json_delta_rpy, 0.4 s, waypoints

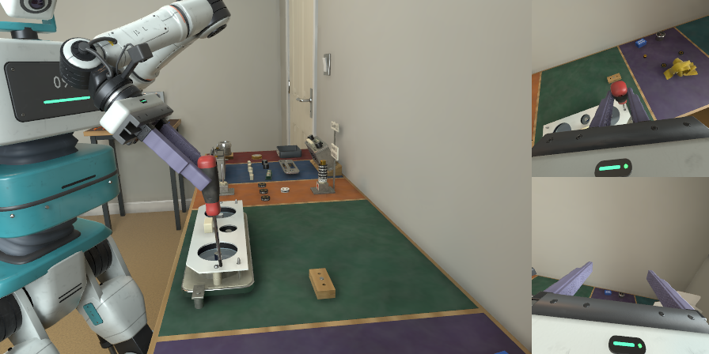R 426 -273 497, 91 41 -7, 42 -90 11, 128. L 433 -10 223, 68 17 -71, 23 -97 -1, 32. Base. Camera 737 -504 395, -35 89 -29, 93 36 -3

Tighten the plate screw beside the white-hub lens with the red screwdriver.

{"right": {"position": {"x": 1.1, "y": 0.2, "z": -0.4}, "rotation": {"roll": 0.0, "pitch": 0.1, "yaw": 0.0}}, "left": {"position": {"x": 1.3, "y": 2.6, "z": -4.9}, "rotation": {"roll": -0.3, "pitch": 0.4, "yaw": -17.2}, "grip": 0.00}, "base": {"forward": -0.1, "left": 0.0, "turn_left": 0.0}}
